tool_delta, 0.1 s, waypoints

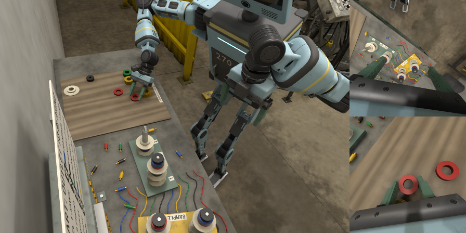R -127 908 955, -31 76 -57, -88 0 48, 49. L 230 496 493, 0 100 0, 69 0 -72, 110. Base. Camera 1755, 6 74 67, 100 -9 0

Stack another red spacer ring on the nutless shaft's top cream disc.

R500499500500500499476 L500500501500500500500 B500500500
